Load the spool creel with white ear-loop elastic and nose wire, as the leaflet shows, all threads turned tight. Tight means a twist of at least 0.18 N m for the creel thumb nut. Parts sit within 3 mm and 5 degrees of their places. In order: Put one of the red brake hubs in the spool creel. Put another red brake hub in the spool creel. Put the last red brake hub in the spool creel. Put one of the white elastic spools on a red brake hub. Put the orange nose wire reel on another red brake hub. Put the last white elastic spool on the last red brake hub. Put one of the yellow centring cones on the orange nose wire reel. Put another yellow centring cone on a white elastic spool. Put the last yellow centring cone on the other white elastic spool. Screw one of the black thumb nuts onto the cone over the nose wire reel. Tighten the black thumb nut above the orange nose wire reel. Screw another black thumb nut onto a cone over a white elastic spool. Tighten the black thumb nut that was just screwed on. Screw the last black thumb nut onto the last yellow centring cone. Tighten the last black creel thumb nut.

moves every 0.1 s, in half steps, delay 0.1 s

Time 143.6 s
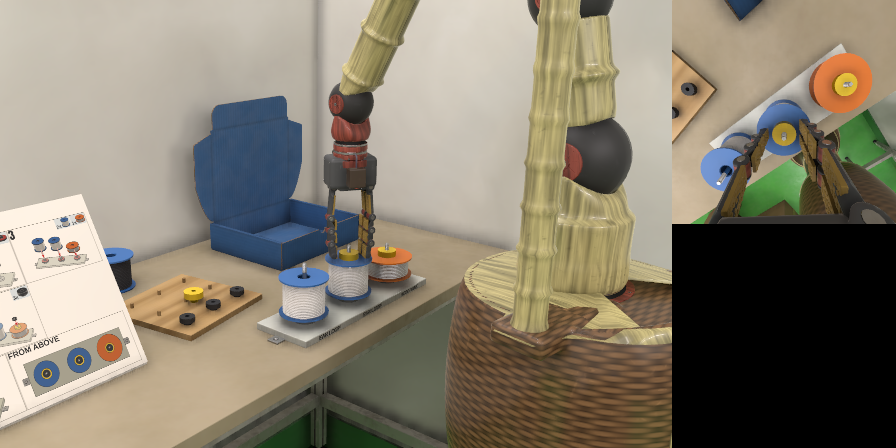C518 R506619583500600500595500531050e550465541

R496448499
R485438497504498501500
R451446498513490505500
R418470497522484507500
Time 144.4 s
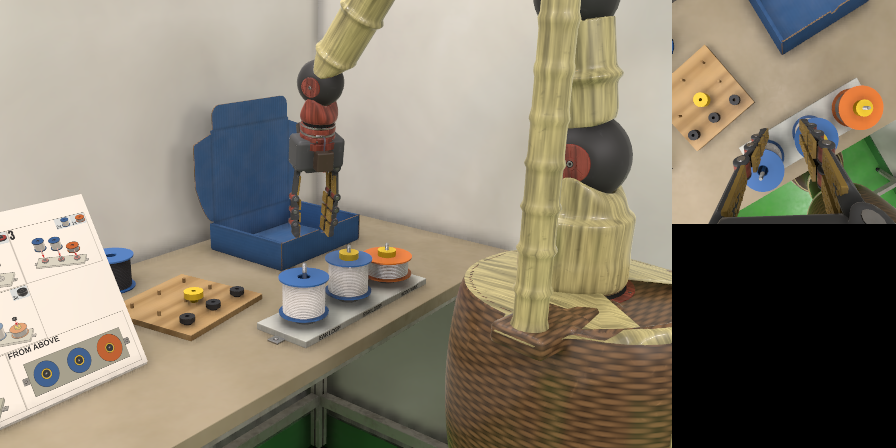C518 R485609582492598520591499541050e548462531

R396524494517486511500
R396526492501486504500
R397526496486488493500
R401528495475490487500
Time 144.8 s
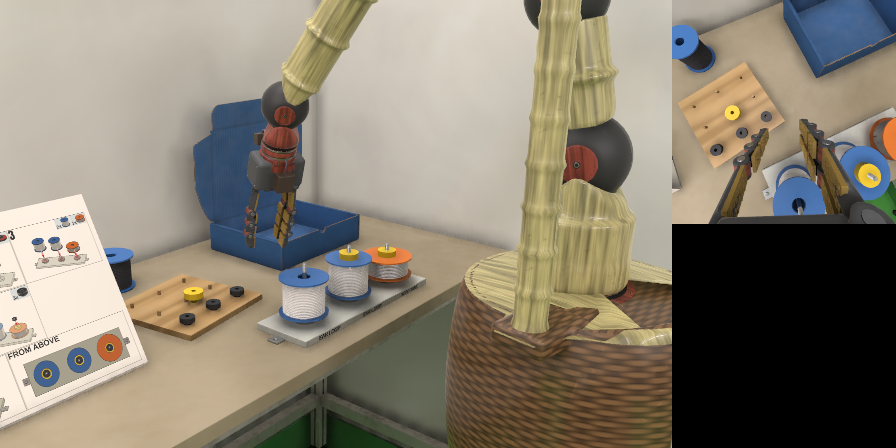C518 R463614581483594530586499550050e536469530

R400526493468490484500
R401528489468488483500
R412526489472490486500
R426526491477492489500
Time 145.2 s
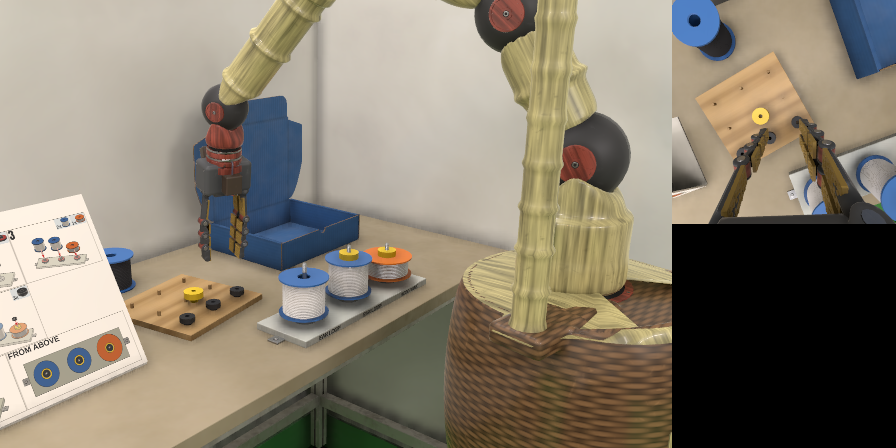C518 R442620579494599511582499557050e518481538

R454526496487494495500
R477526499494496499500
R495522497
R500512500
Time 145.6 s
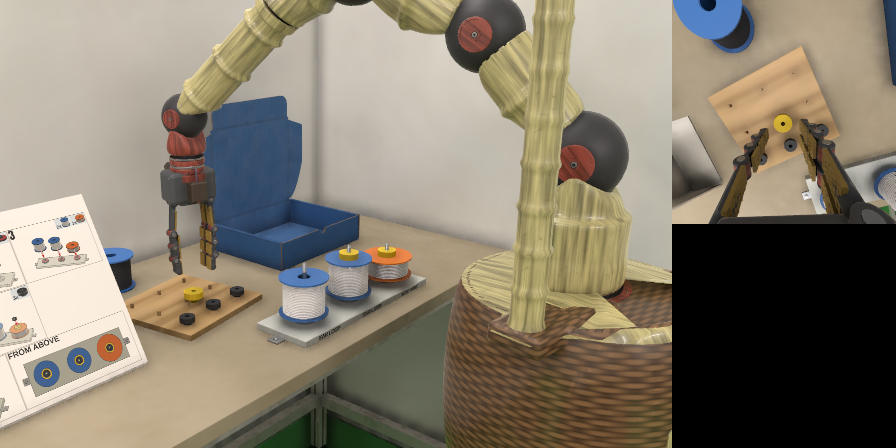C518 R431627578501600500580499560050e508493542

hold
hold
R504498499
hold
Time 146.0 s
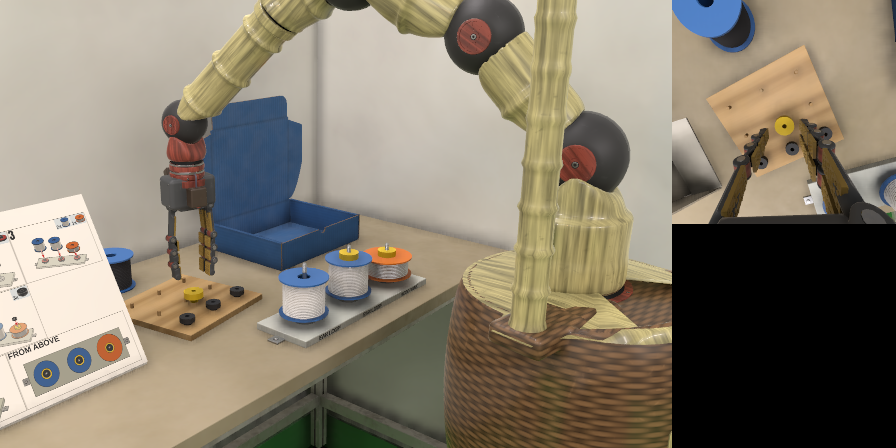C518 R431629578500600500580500560050e507495542

hold
hold
R502496500
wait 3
R504506501
R504518501500502500500
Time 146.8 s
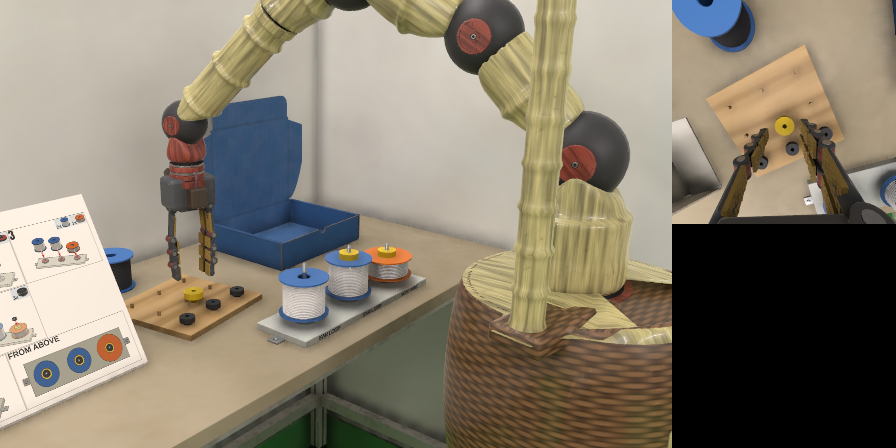C518 R431629578500600500580500560050e507495542

R504532501
R502536500
R504534499
R504524499
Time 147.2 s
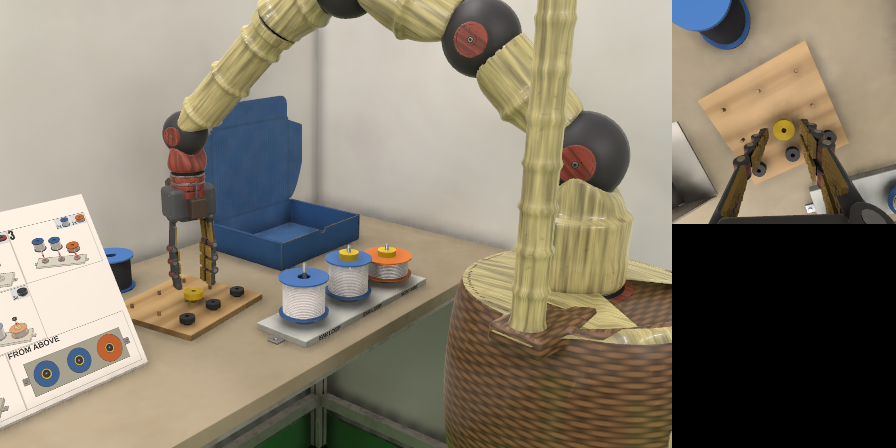C518 R431635578500600500580500560050e505498543

R502510500
hold
hold
R504496499500500500475
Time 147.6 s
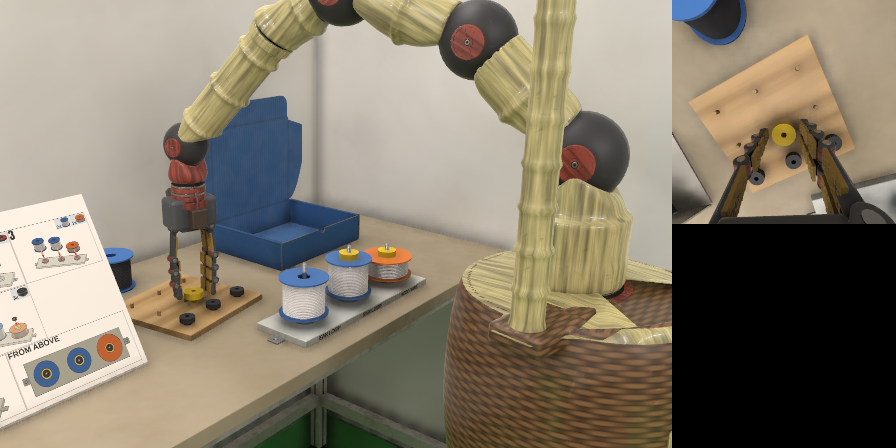C518 R431639578500600500580500560050e504501544

hold
hold
hold
R502496500
hold
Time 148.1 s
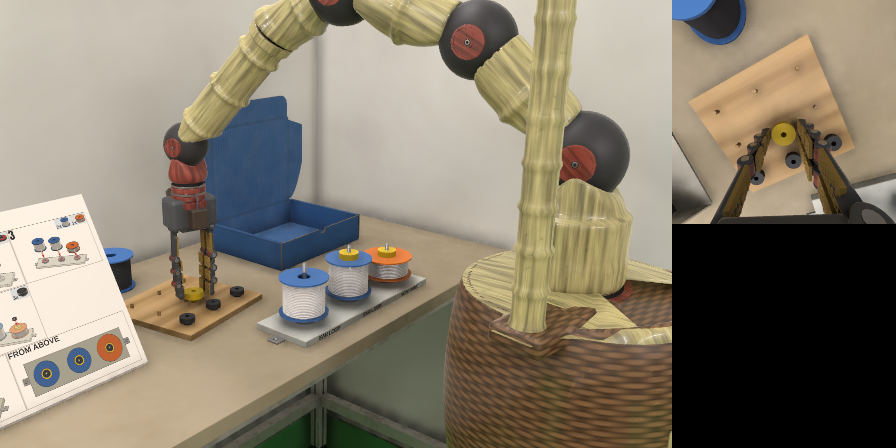C518 R431639578500600500580500560039e504501544

hold
hold
hold
hold
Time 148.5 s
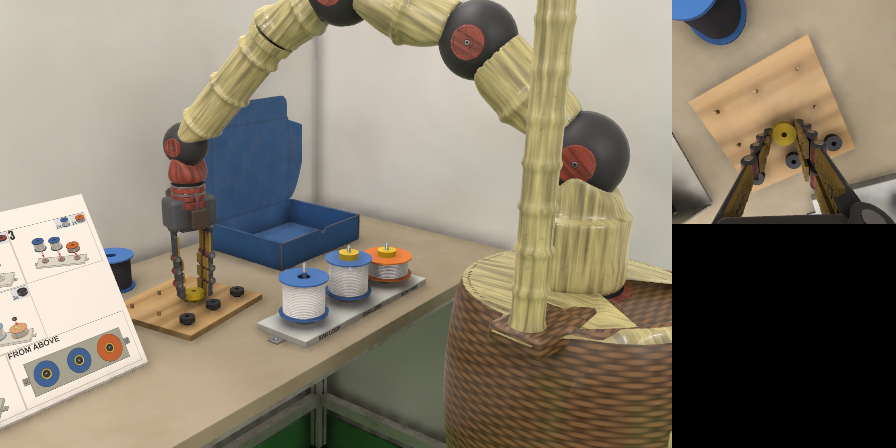C518 R431639578500600500580500560036e504501544

R502482500
R506466499
R519442494502500502500
R540432485505500505500
R566428473514500509500
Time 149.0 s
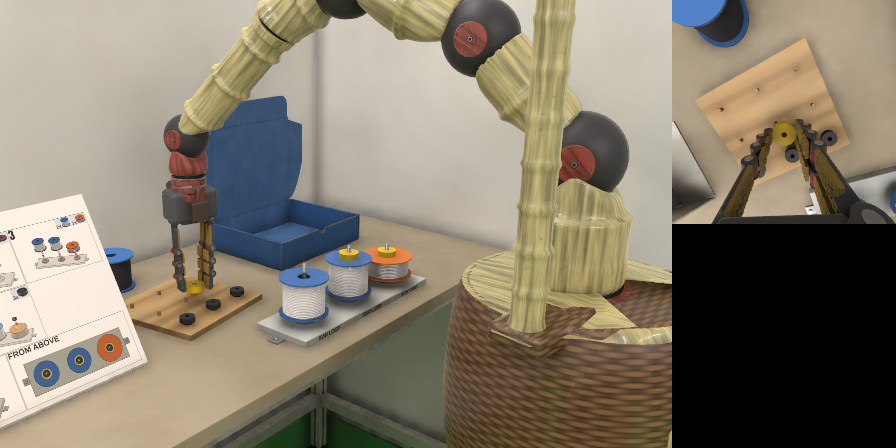C518 R432633578500600501580500560036e507496543

R588436462519502514500
R599440458524502515500
R602442459521502512500
R600444460511502506500
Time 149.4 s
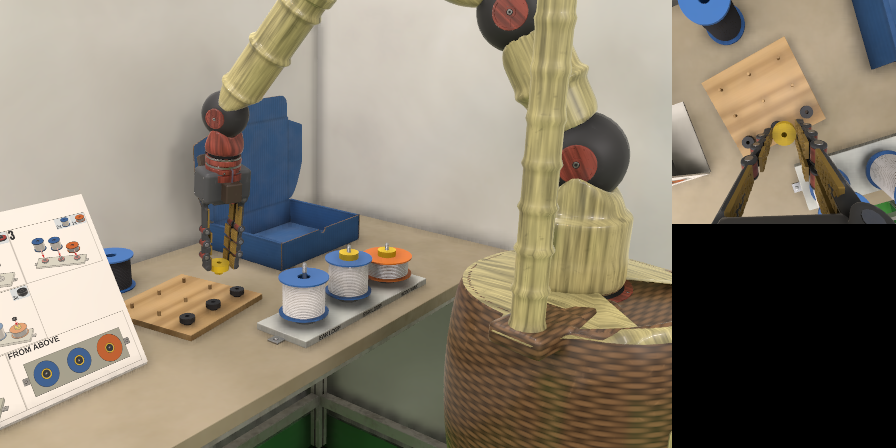C518 R448620571489599513581501559036e523476533

R597446458500502498500
R599446458485502489500
R599446458478504482500
R593458459476504483500
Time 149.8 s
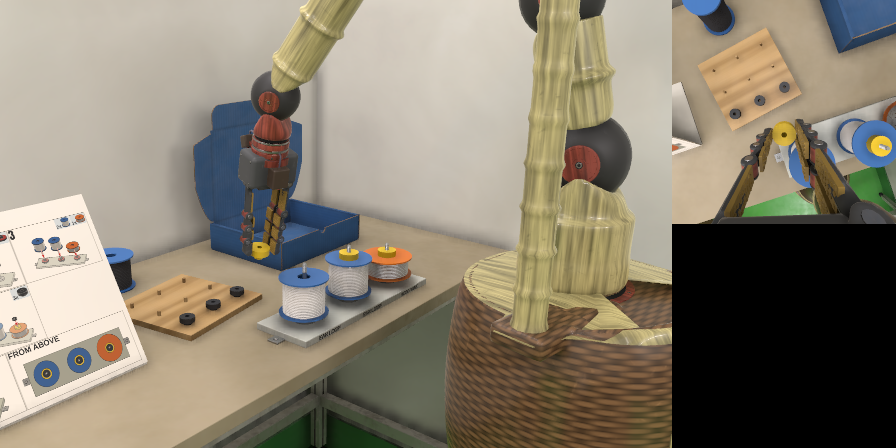C518 R468610563488598516581501558036e541463525

R586474461478502484500
R567492469483500487500
R547504480490500492500
R525510491
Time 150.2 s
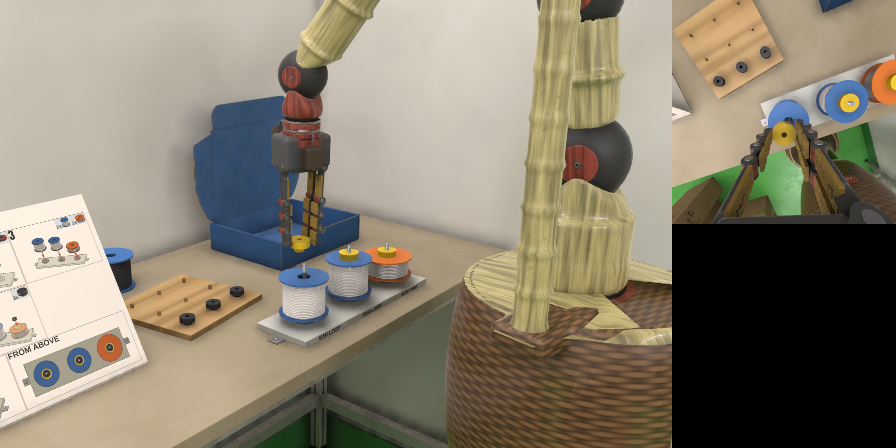C518 R485604555498600502582501557036e550458523

R512510497
R504504499
hold
hold
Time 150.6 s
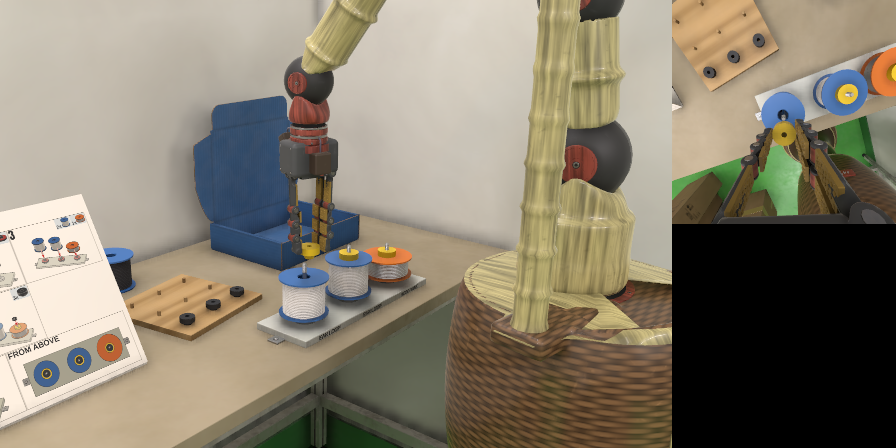C518 R488607554500600500583500556036e550458523

hold
hold
hold
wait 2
R497500507
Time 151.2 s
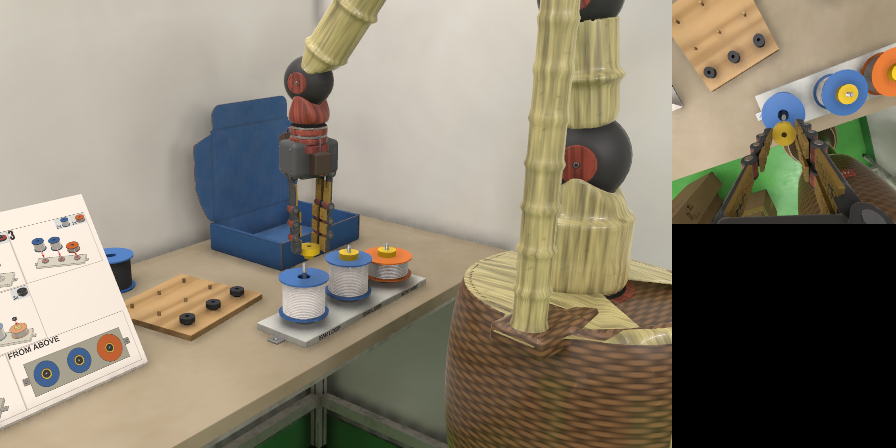C518 R488607554500600500583500556036e550458523

R493502514
R491506516
R495508513
R499510506
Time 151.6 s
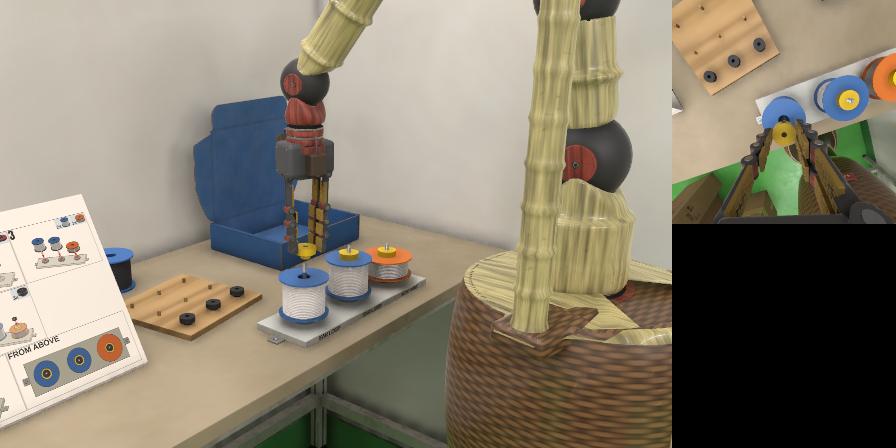C518 R486608557500600500583500556036e548459525

R500508502
R502508500
R504508499
R504510499
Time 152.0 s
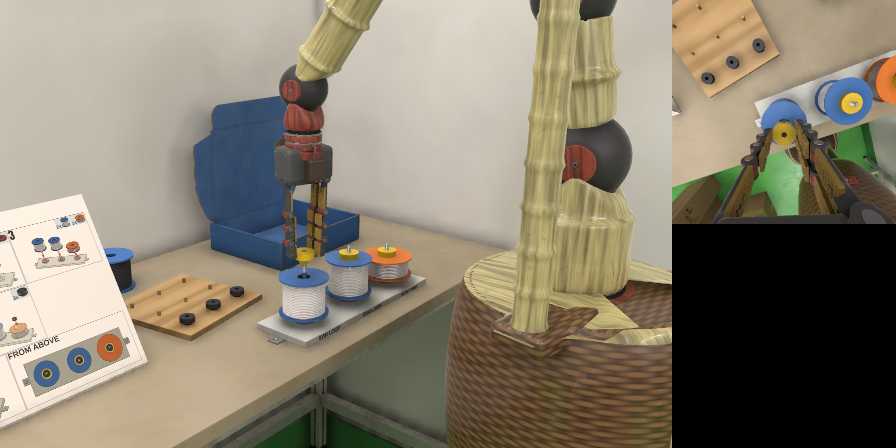C518 R485610557500600500583500556036e546461526

R504510499
hold
hold
hold
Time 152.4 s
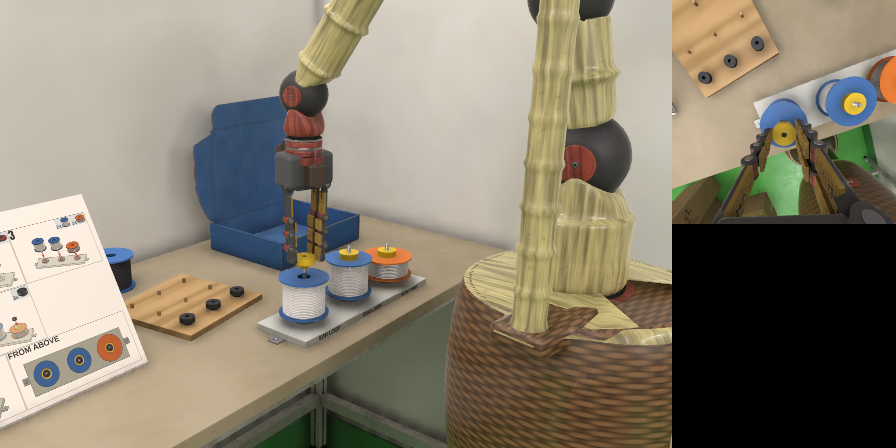C518 R486612557500600500583500556036e545462527

R502506500
R502516500
R502524500
R502524502
R504522499
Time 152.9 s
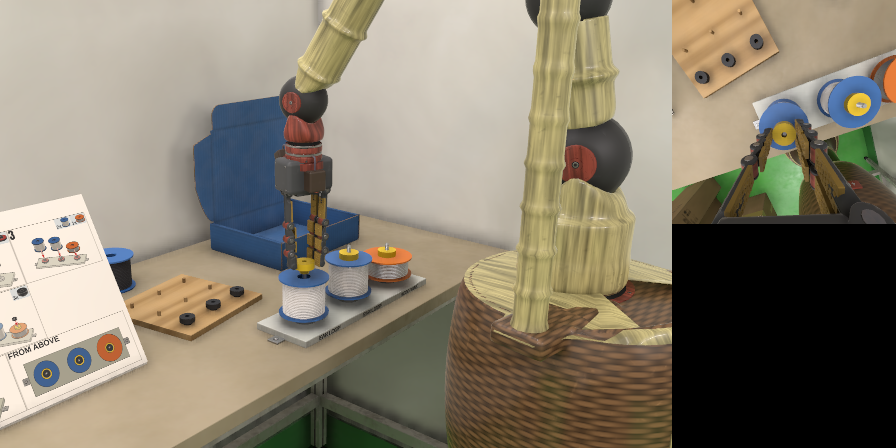C518 R486616557500600500583500556036e543463528

R504516499
hold
R502500500500500500514
hold
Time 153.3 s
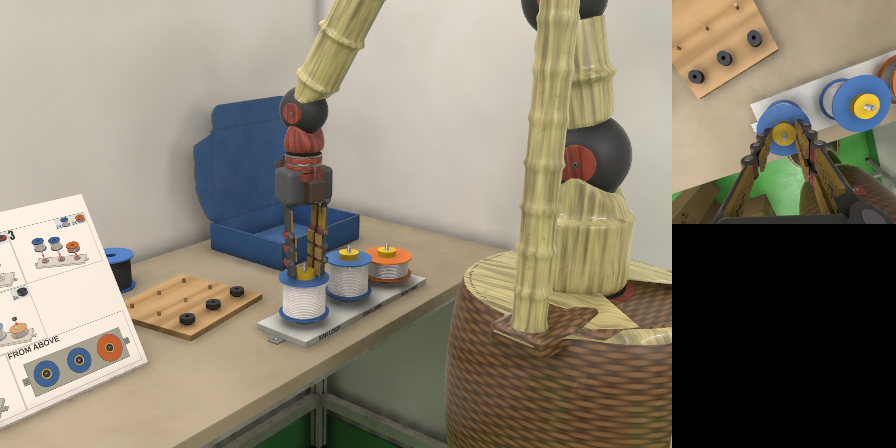C518 R486619557500600500583500556036e541465529

hold
hold
hold
hold
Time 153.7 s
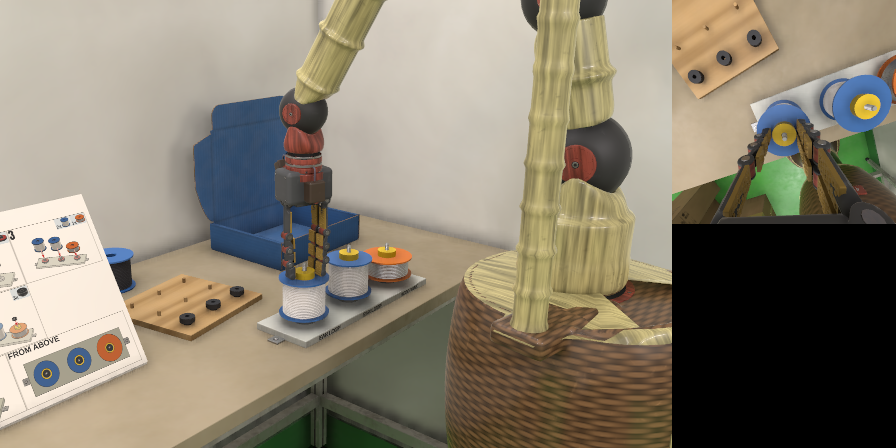C518 R485620557500600500583500556045e540465529

hold
hold
R504484499
R502468500
R496444499
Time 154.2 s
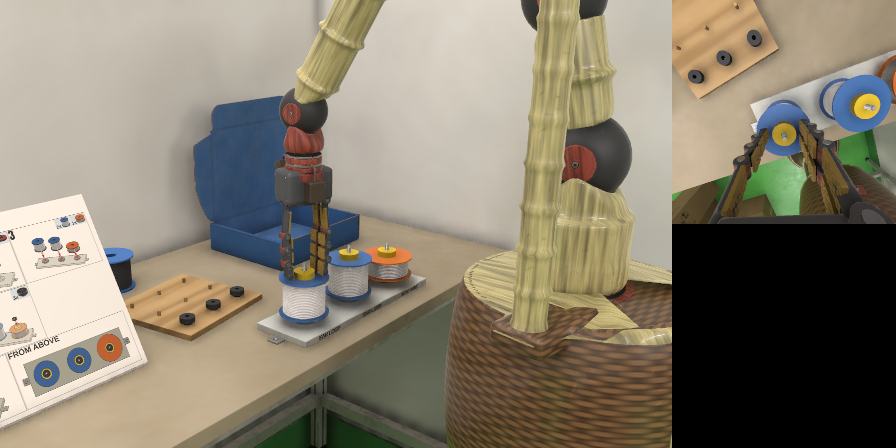C518 R486619557500600500583500556050e541465529

R483436498500498502500
R446448497507492505500
R413476496512488508489
R394510494517488511500
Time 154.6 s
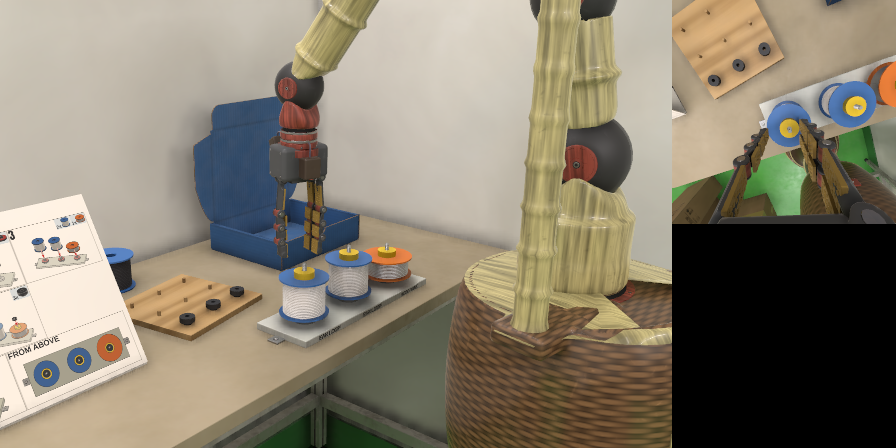C518 R481608557498600502581500558050e545461525

R394530494515490513500
R400540493508490508500
R403542495498490502500
R403544495490490494500
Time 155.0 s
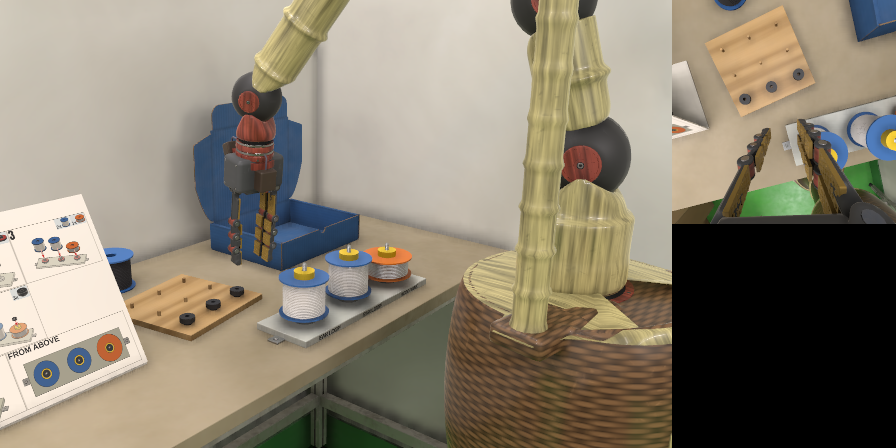C518 R459613555492599511577499564039e533467524

R403546495486492491500
R412544492486494491500
R429540493489494494500
R458534495
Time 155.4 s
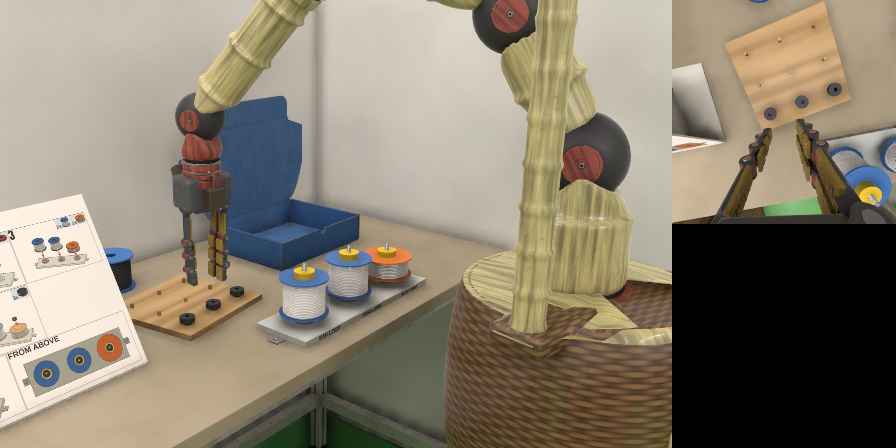C518 R439623554499600503573499568039e514482528

R481528498498498500500
R496522499
R500514500
hold
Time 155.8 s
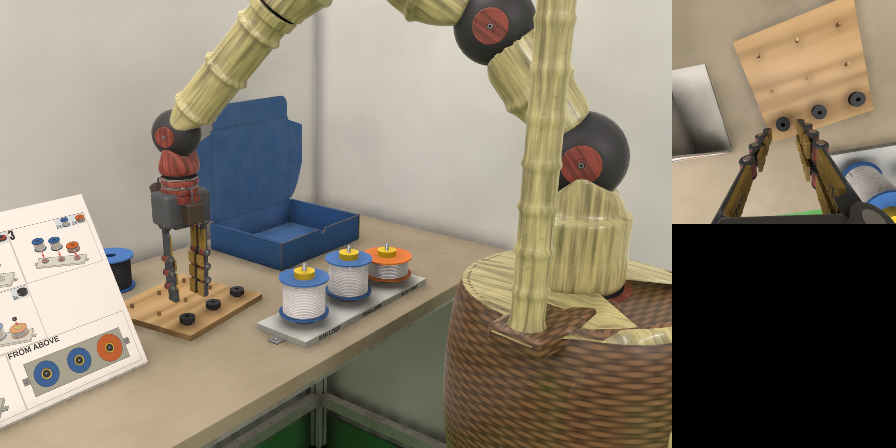C518 R433630553501600500571499570039e508489530

hold
R502496500
hold
hold
hold
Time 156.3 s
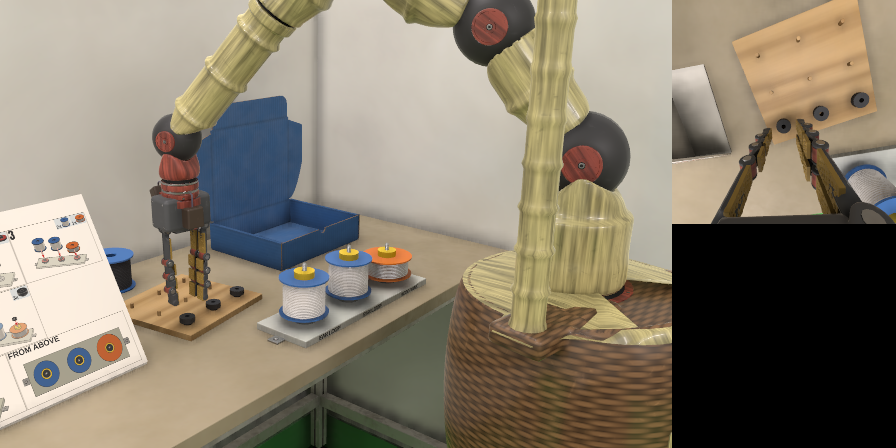C518 R433631553500600500572500570039e507490530

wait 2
R504506499
R504518499
R504532499
R502536500
R504534499
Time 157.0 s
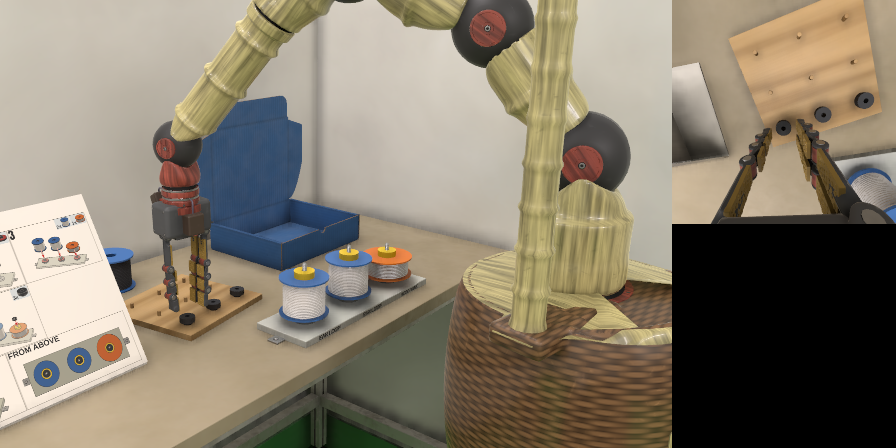C518 R433635553500600500572500570039e506492530

R504524499
R504510499
hold
hold
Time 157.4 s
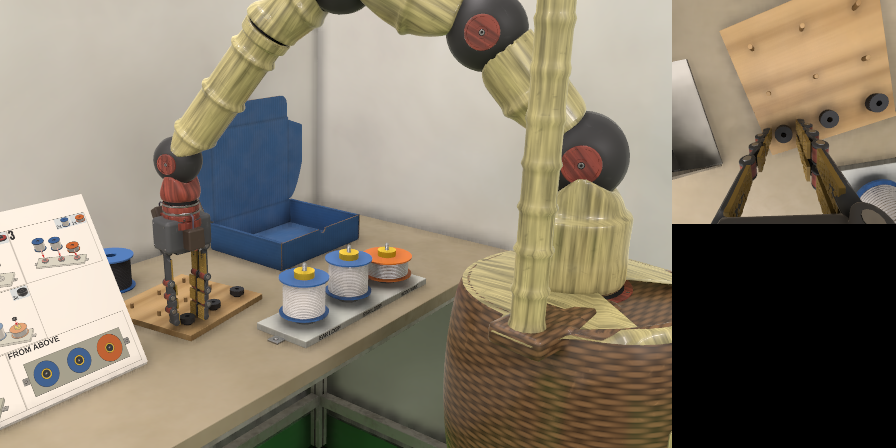C518 R433641553500600500572500570039e504496531

R502496500500500500476
hold
hold
hold
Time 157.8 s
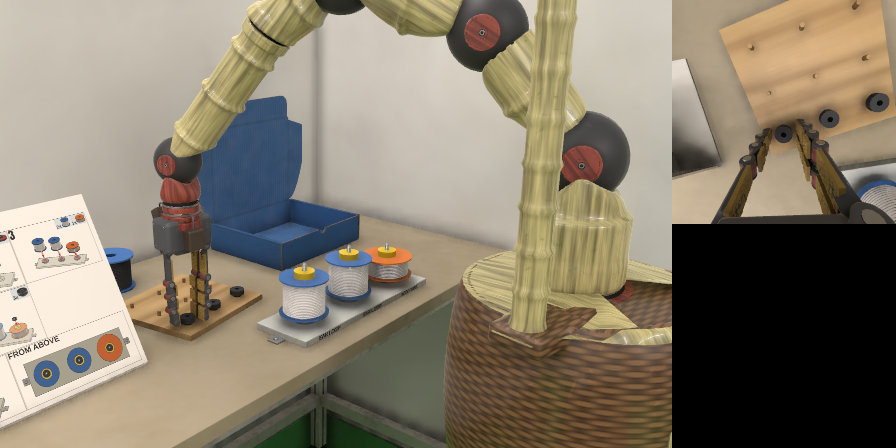C518 R433641553500600500572500570039e504496531

hold
hold
hold
hold
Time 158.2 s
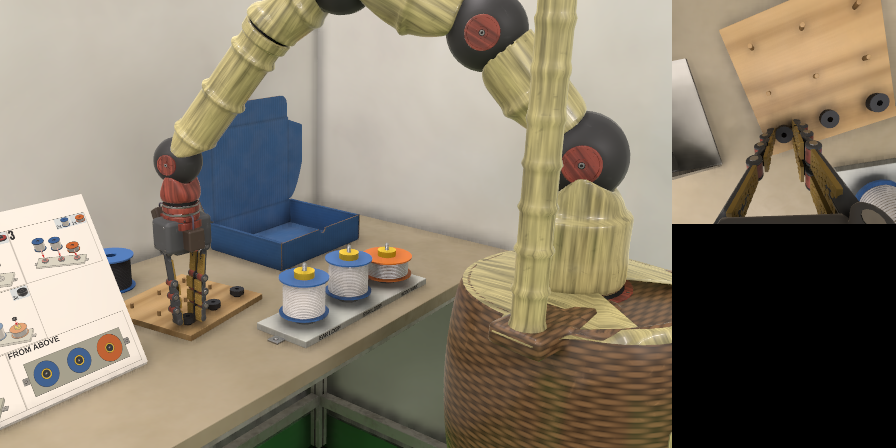C518 R433641553500600500572500570026e504496531

hold
hold
R502482500
R504466501
R518446508500502502500
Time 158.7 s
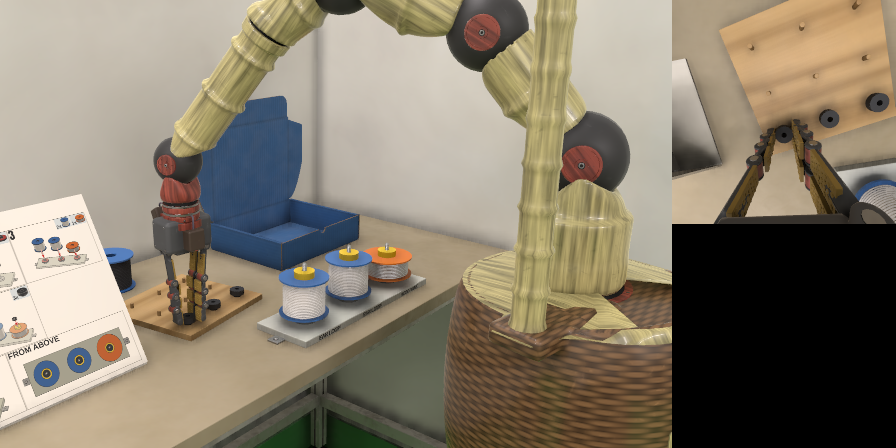C518 R433640553500600500572500570026e504496531

R539438518503506503500
R565440533508510508500
R585450545512514510500
R597456552517516511500
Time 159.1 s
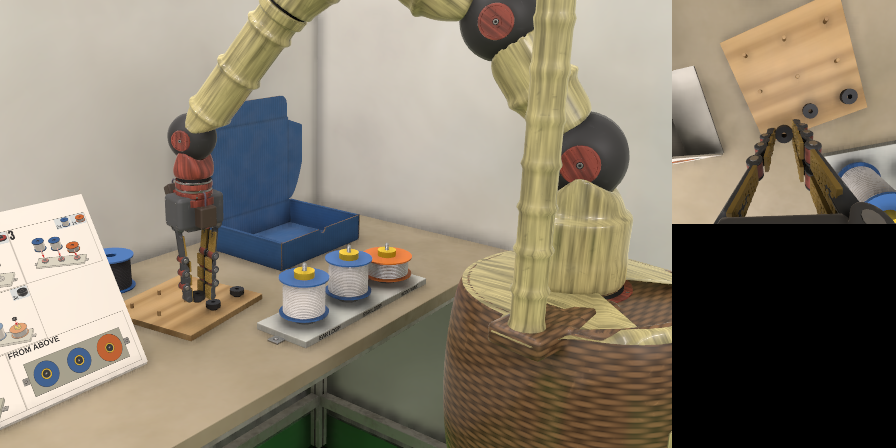C518 R439629557497600502574501567026e512485530

R597458552519516510500
R597458552519518512500
R597458552519520510500
R599458552518520508500
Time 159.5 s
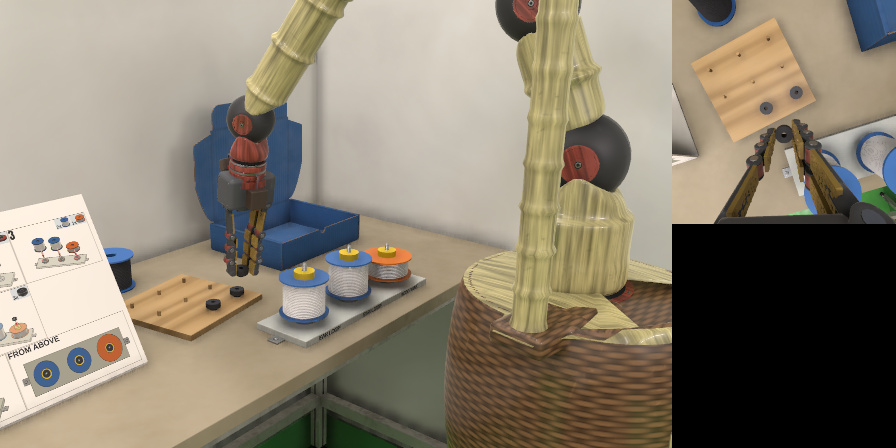C518 R458621568488598515581501558026e529473530

R598456554516520507500
R599458552509522502500
R599458552500524498500
R600464554490524494500
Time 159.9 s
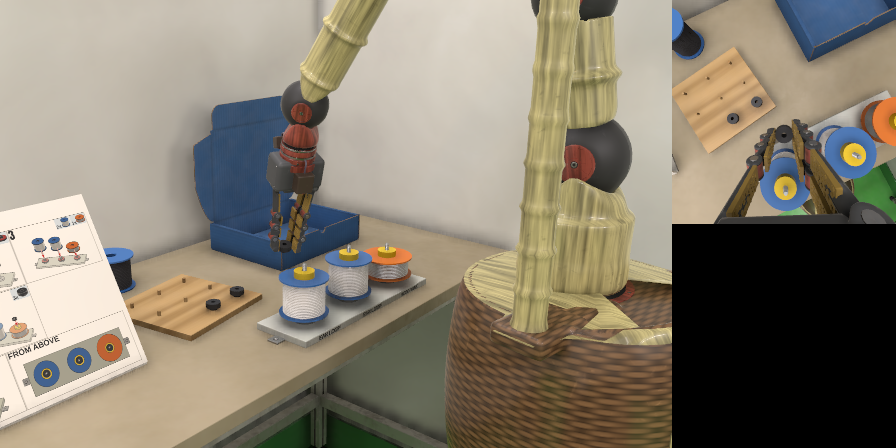C518 R478613578485596525589501546026e545464529

R602472554484524491500
R604486553479526490500
R604496553477526491500
R604508553478526493500
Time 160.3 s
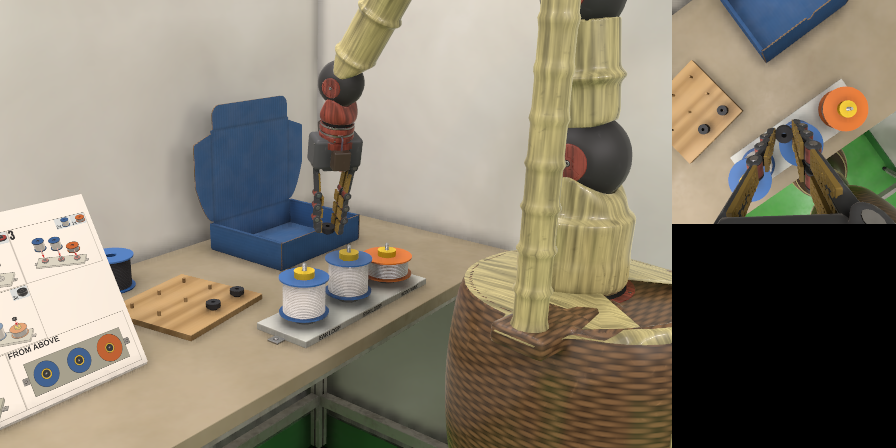C518 R498608589493598518595501530026e555460533

R601516552480528494500
R592520547483526496500
R578520540487522497500
R557520528493516497500
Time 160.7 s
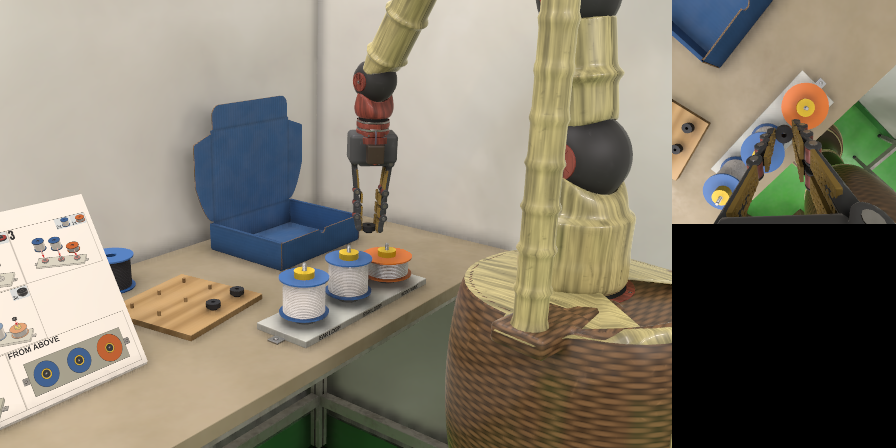C518 R518611600499600504599501512026e560461543

R539520518498510498500
R519516510500504498500
R507512503
R502506500
